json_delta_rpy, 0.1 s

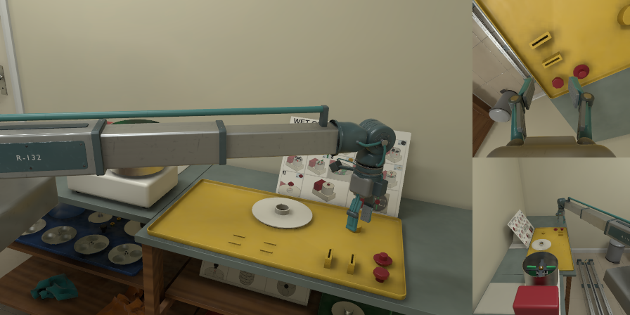R 937 261 151, 0 0 -100, 63 78 0, 56. Base. Camera 722 -640 654, -11 92 -37, 99 14 5

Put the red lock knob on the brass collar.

{"arm": {"position": {"x": 15.9, "y": -6.5, "z": -15.5}, "rotation": {"roll": 0.0, "pitch": 0.0, "yaw": 0.5}}}
